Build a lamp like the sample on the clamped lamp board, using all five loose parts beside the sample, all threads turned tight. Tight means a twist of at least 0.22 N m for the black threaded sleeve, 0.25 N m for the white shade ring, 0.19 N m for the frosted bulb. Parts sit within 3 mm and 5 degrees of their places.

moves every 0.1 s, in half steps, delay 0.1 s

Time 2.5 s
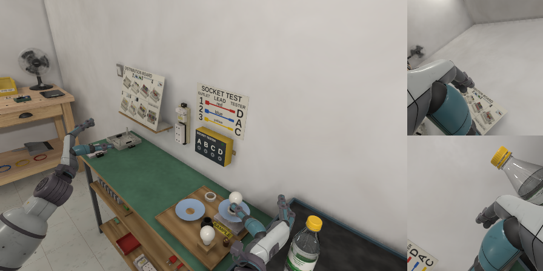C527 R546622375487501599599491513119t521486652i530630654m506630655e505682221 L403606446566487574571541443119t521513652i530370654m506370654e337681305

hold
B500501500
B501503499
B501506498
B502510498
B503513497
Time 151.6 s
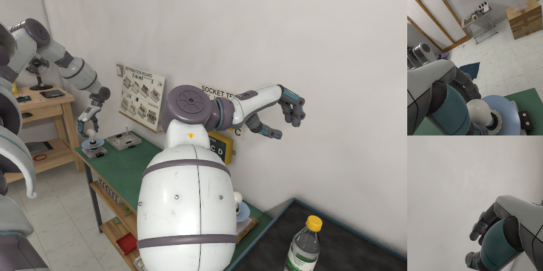C527 R550556371571565525562424521025t521535653i530580655m506581655e495606256 L333662559504600504546495588051t522482654i534411654m509409654e314525511

hold
Lm500495501
Lt500500501i499497500
L500502500500470500500t500498500
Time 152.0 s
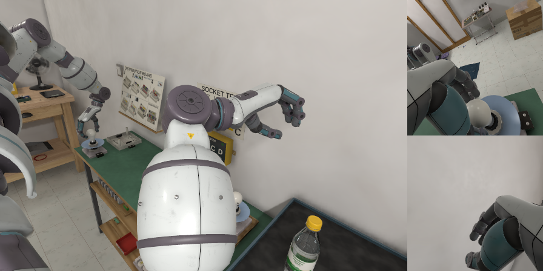C527 R550557371571565525562424521025t521535653i530580655m506581655e495606256 L333662559503600504546495588064t521486653i534402654m509401654e315525511

L503502500500426500500t500498500m500499500
L501502501500398500500e450520498
L501500501499392499500
L503498500499392499500
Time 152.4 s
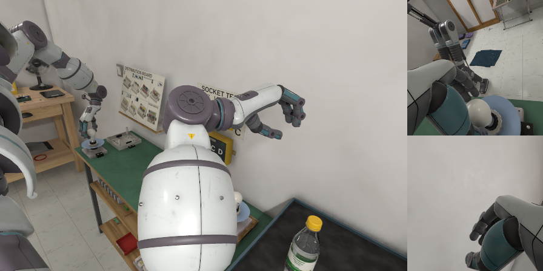C527 R550557371571565525562424521025t521535653i530580655m506581655e495606256 L333662559500600505503495600064t521484653i533400654m509400655e309528511

L503500500499392499500
L501500501500392497500e434484472
L501500501500392497500
L501498501500392497500
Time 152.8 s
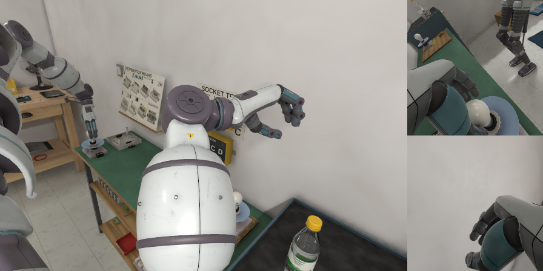C527 R550556371571565526562424521025t521535653i530580655m506581655e495606256 L334662559497600503431495572064t521484653i533400654m509400655e296527507

L501498501501392496500
L499498501501392496500
L497500503501392496500
L499500501501398499500
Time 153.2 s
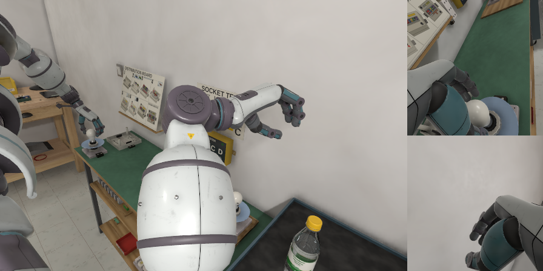C527 R550556371571565525562424521025t521535653i530580655m506581655e495606256 L334662559496600500400496500064t521484653i533400654m509400655e285519499

L497500500501406499500
L497498500503414500500
L497500497503420500500
L499500499503424500500e426540471
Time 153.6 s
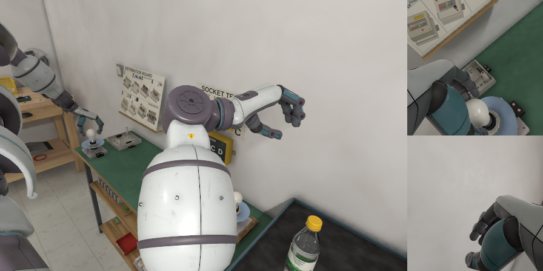C527 R550557371571565525562424521025t521535653i530580655m506581655e495606256 L333662560498600498419497441064t521484653i533400654m509400655e274516491

L500502500503418500500e448542485
L500500503503406500500
L501500501501398501500
L501500501501394501500
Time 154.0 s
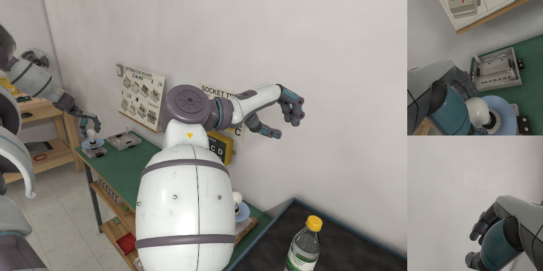C527 R550556371571565525562424521025t521535653i530580655m506581655e495606256 L333662560500600498477498403064t521484653i533400654m509400655e262525487

L501500499503394503500
L500502497502394504500
L500500500500392503500
L500502500499392504500
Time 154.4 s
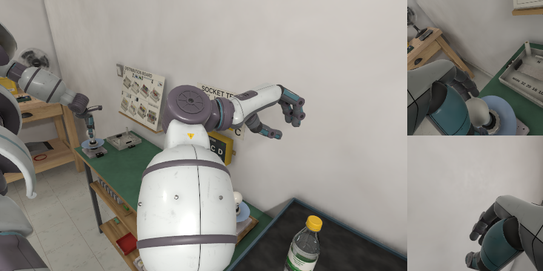C527 R550556371571565525562424521025t521535653i530580655m506581655e495606256 L333662560502600499552498415064t521484653i533400654m509400655e260543493

L501502499499392504500t500496500i500503500m500504500
L501502499499392504500t500495500i500505500m500505500
L501502499499412504500m500505500
L501502499497446506500t500496500i500505500m500505500
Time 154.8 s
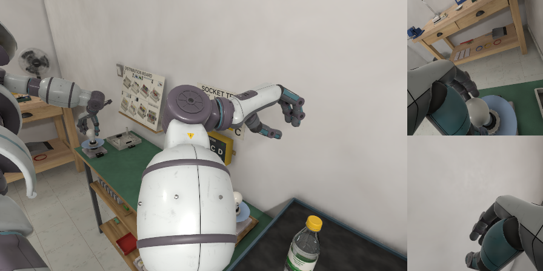C527 R550556371571565525562424521025t521535653i530580655m506581655e495606256 L333662560502600501598498478059t521482653i533403654m509403655e264574500

L501500499499476504500t500496500i500505500m500505500
L500500497m500505500
Lt500497500i500504500m500501500
Lt500499500i500501500m500501499
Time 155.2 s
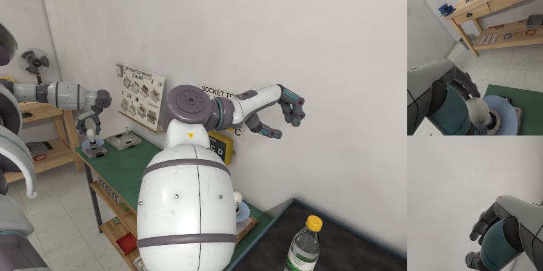C527 R550556371571565525562424521025t521535653i530580655m506581655e495606256 L333662559500600500600500503050t521478653i533408654m509408655e268585501

Lt500493500i500502500m500503499
L501500501500522500500t501488498i500505499m499506498
L500500500500564500500t501487498i499506499m499506499
L500500500500596500500t501487498i499509499m500508499
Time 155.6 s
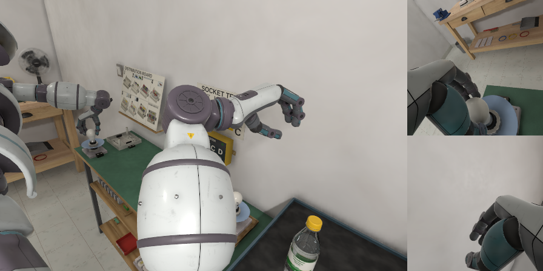C527 R550557372571565525562424521025t521535653i530580655m506581655e495606256 L333662560500600500600500491047t521475653i534408655m509409654e267583501

L501500499500608500500t501487498i499508499
L501500499500608500500
L501500499500608497500m500507498
L501500499500608497500
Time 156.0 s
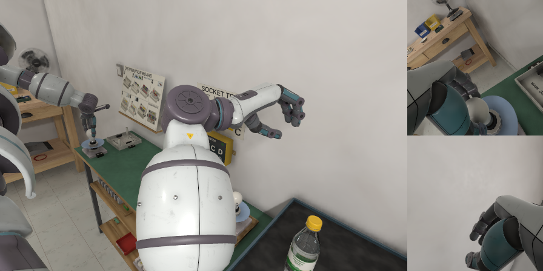C527 R550556371571565525562424521025t521535653i530580655m506581655e495606256 L333662560498600500564501423046t521476653i533409655m509410655e261555497

L500500497500606497500
L500500497498606496500
L500500497498604496500
L500500497498602496500
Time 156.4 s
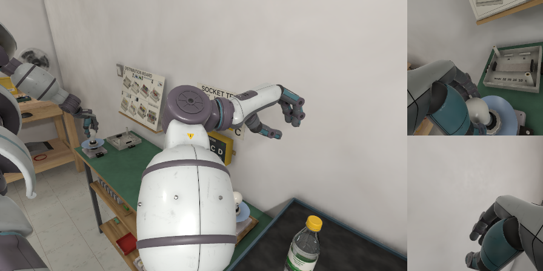C527 R550556371571565525562424521025t521535653i530580655m506581655e495606256 L333662560498600500491500400046t521476653i533409655m509410654e262529489

L501500499498602496500
L501500499498602496500
L501500499500604497500
L501500499499606499500e540510534
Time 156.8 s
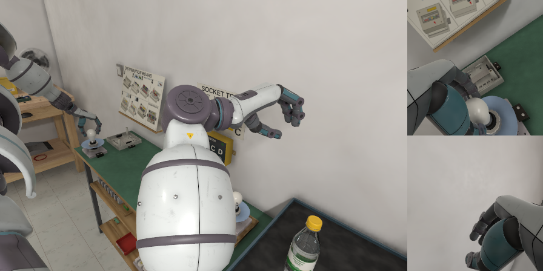C527 R550556371571565525562424521025t521535653i530580655m506581655e495606256 L333662560499600501424500435046t520476653i533409655m509410654e266520488

L501500499497606500500
L501500499496606499500
L501500499496606499500
L501500499497604500500
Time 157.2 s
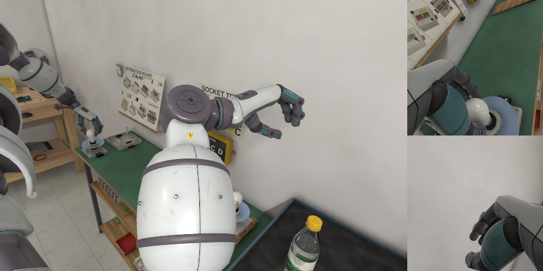C527 R550556371571565525562424521025t521535653i530580655m506581655e495606256 L333662560500600501400500509046t520477653i533410655m509410654e274525495

L501500499497600500500
L501500499497596500500
L501500499499590501500
L501500499499586501500t503485498e540540531
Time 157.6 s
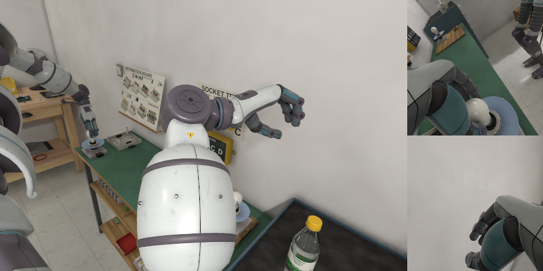C527 R550556371571565525562424521025t521535653i530580655m506581655e495606256 L333662559501600501427500568046t520477653i533410655m509411654e279538504

L501500499499588501500
L501500499499596501500
L501500499499602501500t501493499i500503499m500503499
L503500497499604501500t499500500i500501500m500501500
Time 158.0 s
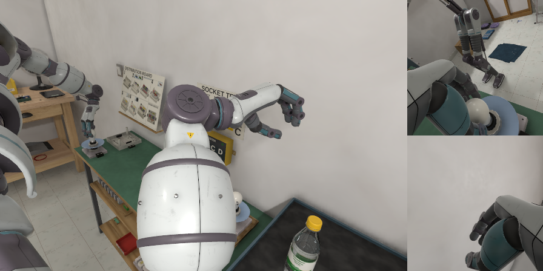C527 R550556371571565525562424521025t521535653i530580655m506581655e495606256 L333663560501600500495500600046t521477653i533410655m509411654e290542510

L503500497499586501500t500501500i500499500m500499500
L501500499501552501500
L501500501501522501500t499500500i500498500m500498500
Lt499500500m500498500
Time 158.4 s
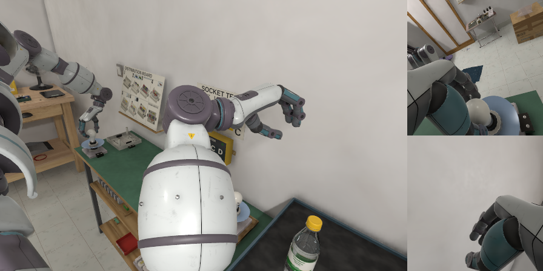C527 R550557371571565525562424521025t521535653i530580655m506581655e495606256 L333662559500600500546500589050t521480653i533409655m509410654e300538512

Lt499504500i500495500m500495500
L501500499500500500500t500507500i500492500m500492500
Lt500506500
Lt501502500m500495500
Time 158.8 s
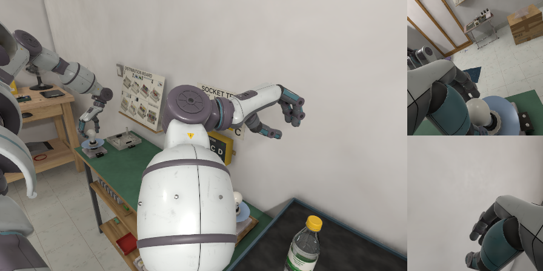C527 R550557371571565525562424521025t521535653i530580655m506581655e495606256 L333662559500600500547500588061t521484653i533403655m509403655e301538512

Lt501499500
L501500501500476500500
L501500501500434500500
L499502501501404499500
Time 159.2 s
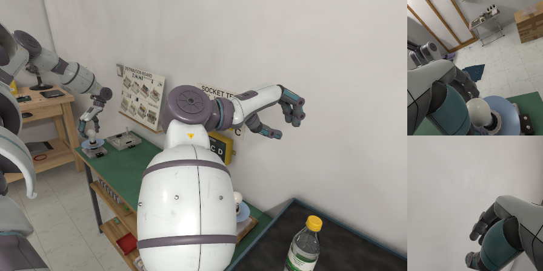C527 R550557371571565525562424521025t521535653i530580655m506581655e495606256 L333662559499600500535500594064t521484653i533400655m509400655e301538512

L496502502501394499500
L499500499499394499500e421518474
L501500496499396499500e455476475
L503500497500398497500e479446475
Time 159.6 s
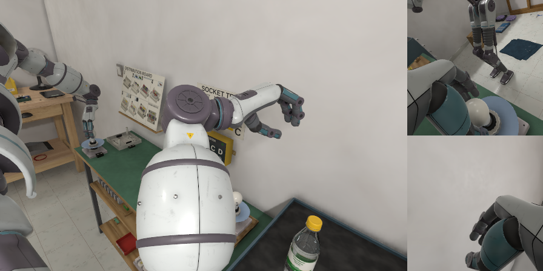C527 R550556372571565526562424521025t521535653i530580655m506581655e495606256 L333663559499600500460500592064t521484653i533400655m509400655e287543509

L501496501501398499500
L499498499501396499500e457448461
L497498500501394499500
L496500502501392499500
